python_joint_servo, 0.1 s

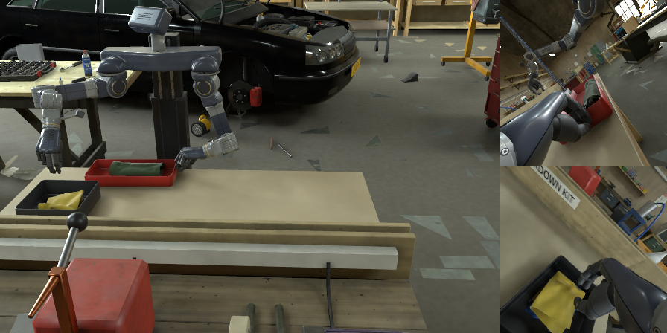R joints 47 92 -79 71 76 -68 21, 640 -277 999, -3 0 -100, 100 9 -3, 23, tips 15 28 124, 24 66 125, 6 65 126, -10 41 66, -21 40 59. L joints 82 18 -71 104 88 -101 -74, 343 113 854, 1 -52 -86, -2 86 -52, 0, tips 16 -43 124, 24 -53 125, 6 -50 125, -10 -41 60, -22 -40 55. Torso joints 527. Base. Camera 2216 448 1744, -90 -2 -43, -2 100 -1
right.servo_j([0.812, 1.606, -1.383, 1.239, 1.332, -1.180, 0.359])
right.gripper.move(0.023)
right.move_thumb(0.015, 0.028, 0.124)
right.move_index(0.024, 0.066, 0.125)
right.move_middle(0.006, 0.065, 0.126)
right.move_ring(-0.010, 0.041, 0.066)
right.move_little(-0.021, 0.040, 0.059)
left.servo_j([1.424, 0.310, -1.242, 1.810, 1.535, -1.756, -1.292])
left.gripper.move(0.000)
left.move_thumb(0.016, -0.043, 0.124)
left.move_index(0.024, -0.053, 0.125)
left.move_middle(0.006, -0.050, 0.125)
left.move_ring(-0.010, -0.041, 0.060)
left.move_little(-0.022, -0.040, 0.055)
torso.move(0.527)
base.move(0.000, 0.000, 0.000)

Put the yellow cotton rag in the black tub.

right.move_thumb(0.015, 0.027, 0.124)
right.move_ring(-0.010, 0.041, 0.065)
left.servo_j([1.414, 0.299, -1.249, 1.817, 1.522, -1.744, -1.285])
left.move_thumb(0.016, -0.047, 0.123)
left.move_index(0.023, -0.051, 0.125)
left.move_middle(0.006, -0.049, 0.124)
left.move_little(-0.020, -0.040, 0.054)
